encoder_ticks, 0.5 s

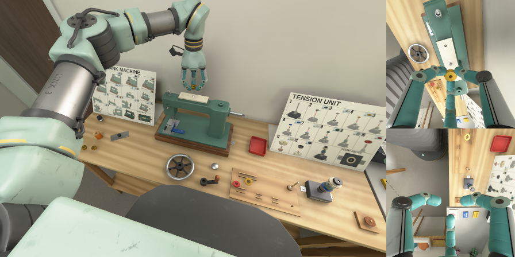R joints 146 74 -122 132 -105 120 -134, 304 -350 397, 0 0 -100, 86 -51 0, 40, tips 0 -28 133, 24 14 133, -24 14 133. L joints 101 23 -99 67 -114 110 23, 609 162 321, 0 0 -100, 97 25 0, 20, tips 0 17 146, 15 -9 146, -16 -10 146. Torso joints 464. Base. Head 16 51. Camera 100 19 694, 61 17 -77, 27 -96 0
3714,2887,662,3555,848,3417,520,40,0,-28,133,24,14,133,-24,14,133,3200,2311,927,2813,745,3297,2307,20,0,17,146,15,-9,146,-16,-10,146,464,0,0,2048,2228,2623

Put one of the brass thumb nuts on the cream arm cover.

3715,2887,662,3555,848,3418,520,40,0,-28,133,24,14,133,-25,14,132,3192,2313,927,2815,743,3289,2310,5,0,8,143,5,-3,141,-7,-3,141,464,0,0,2048,2228,2623
